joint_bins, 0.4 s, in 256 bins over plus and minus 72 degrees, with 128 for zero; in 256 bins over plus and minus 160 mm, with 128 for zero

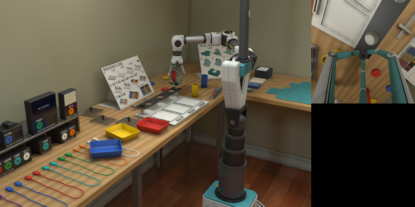R joints 109 55 -106 92 -81 87 -144, 551 -271 962, 0 0 -100, 100 -1 0, 25, tips 0 -18 198, 17 10 199, -16 10 199. Torso joints 322. Base. Camera -685 2014 1794, 49 -80 -35, -85 -53 0

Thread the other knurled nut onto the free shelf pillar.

127 128 128 128 127 127 129 15 128 128 128 128 128 128 129 128 127 128 128 128 128
